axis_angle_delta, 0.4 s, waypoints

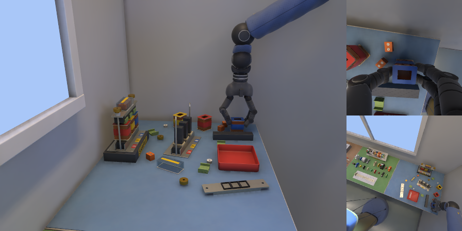R 531 -819 899, 0 0 -100, -99 -15 0, 48, tips 0 -35 176, 15 35 178, -15 35 178. Base. Camera 562 317 1322, 20 -92 -34, -98 -21 -1

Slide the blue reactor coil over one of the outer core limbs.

position: 0.9 0.6 5.7; rotation: 0.06 -0.06 -1.00 0.8; gripper: 3.2; thumb: 0.0 2.2 -0.6; index: 0.0 -1.8 -0.4; middle: 0.0 -1.9 -0.5
base: 0.0 0.0 0.0
